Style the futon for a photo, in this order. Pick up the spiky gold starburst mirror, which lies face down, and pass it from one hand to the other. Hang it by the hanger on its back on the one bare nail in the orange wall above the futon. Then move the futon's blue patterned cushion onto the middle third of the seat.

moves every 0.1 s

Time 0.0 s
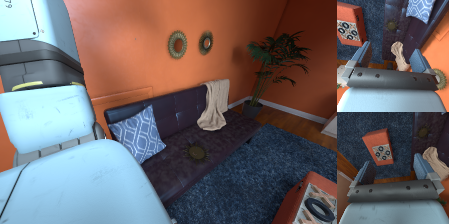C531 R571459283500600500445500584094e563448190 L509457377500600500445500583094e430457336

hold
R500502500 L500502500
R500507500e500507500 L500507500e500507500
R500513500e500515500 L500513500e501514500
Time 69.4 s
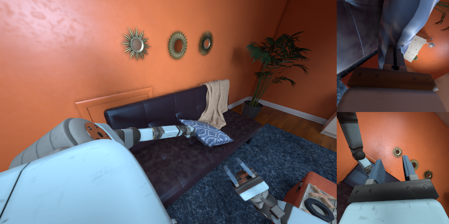C531 R556595313436436543574435514045e622572216 L558673440569556545547417531004e447611368

L493547494497500505500e513503499
L493537496498500504500e514500500
L495535498498500503500e518499501
L499527499e517498502
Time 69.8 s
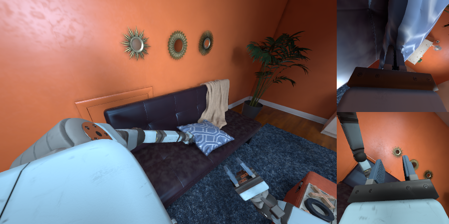C531 R556595313436436543575435514045e622572216 L556689438567560544550420533003e454611367

L500518499e514497504
L500514500500500501500e514494505
L502515498499500501500
L501514499499500501500e520481513
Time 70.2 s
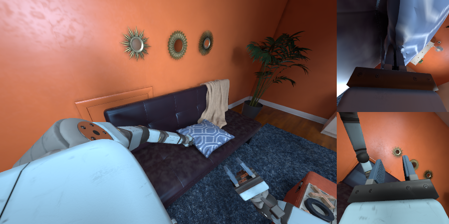C531 R556595313436436543574435514045e622572216 L557696437566561543551421534003e460609369

L499508502e517482512
hold
L499500500
hold
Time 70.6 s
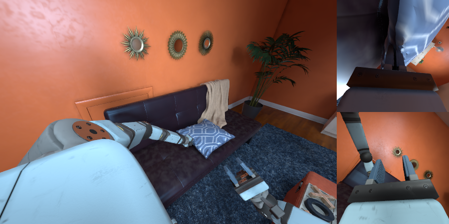C531 R556595313436436543574435514045e622572216 L556697438566561543551421534003e464604372

hold
hold
L501501500500500500540
L501501500500500500540
L501500500500500501540
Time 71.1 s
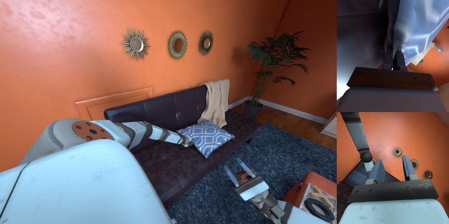C531 R556595313436436543574435514045e622572216 L556697438566561543551421534016e465604372

L500500500500500501540
L499501500500500500522
hold
hold
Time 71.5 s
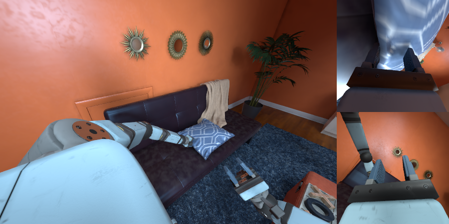C531 R556595313436436543574435514045e622572216 L556697438566562543551421534059e465604372

hold
L500500496e493506498
L496497494e480517490
L491495495e473520487
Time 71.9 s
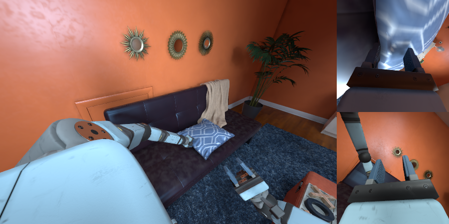C531 R556595313436436543575435514045e622572216 L556697437566562543552422534059e461607370

L488492497e472518487
L489493495e477513489
L489491492e476511490
L484482489
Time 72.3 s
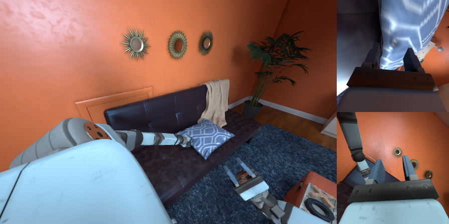C531 R556595313436436543575435514045e622572216 L551693435565562543552422534059e450614365

L480471487
L479461486
R500500500 L479455485
L480453486e458483501
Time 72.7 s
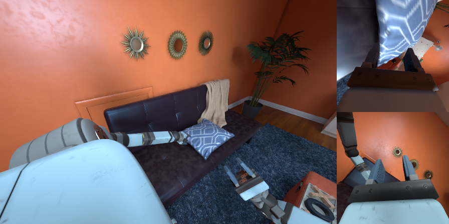C531 R556595313436436543574435514045e622572216 L541677429565562544552421534059e430614361

L483459487e466480503
L491478492e482488502
hold
hold
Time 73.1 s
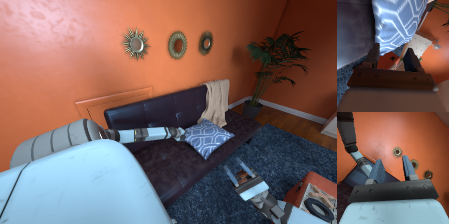C531 R556595313436436543574435514045e622572216 L536666425565562543552421534059e420609362

hold
hold
hold
hold
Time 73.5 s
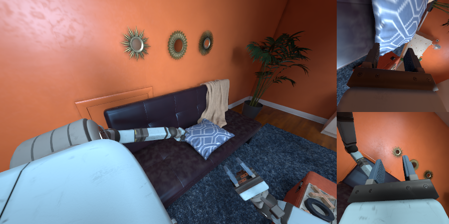C531 R556595313436436543574435514045e622572216 L537666425566562543551421534059e421609362

hold
hold
hold
hold
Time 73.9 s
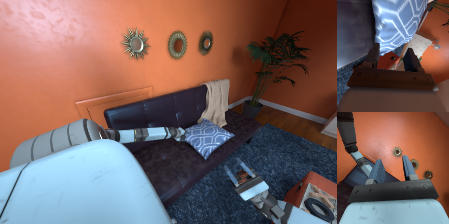C531 R556595313436436543574435514045e622572216 L537666425566562543551421534059e421609362

hold
hold
hold
hold
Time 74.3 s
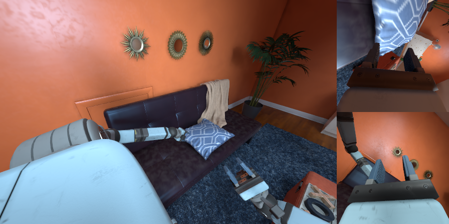C531 R556595313436436543574435514045e622572216 L537666425566562543551421534059e421609362

done
